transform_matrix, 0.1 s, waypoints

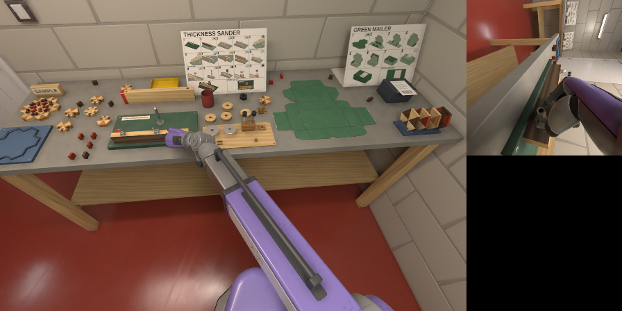R 516 617 45, 67 36 -65, -41 91 7, 0, tips 14 32 122, 16 61 122, 7 33 77, -8 29 70, -17 31 62. Base. Camera 26 197 729, 57 20 -80, 33 -94 0
matrix: -0.612 -0.413 0.674 0.516 -0.222 0.908 0.355 0.617 -0.759 0.068 -0.647 0.045; gripper: 0.000; thumb: 0.014 0.032 0.122; index: 0.016 0.061 0.122; middle: 0.007 0.033 0.077; ring: -0.008 0.029 0.070; little: -0.017 0.031 0.062
base: 0.000 0.000 0.000

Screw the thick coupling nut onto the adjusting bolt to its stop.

matrix: -0.777 -0.334 0.533 0.517 0.147 0.728 0.670 0.616 -0.612 0.599 -0.517 0.044; thumb: 0.017 0.040 0.120; index: 0.016 0.058 0.121; middle: 0.007 0.033 0.076; ring: -0.008 0.029 0.067
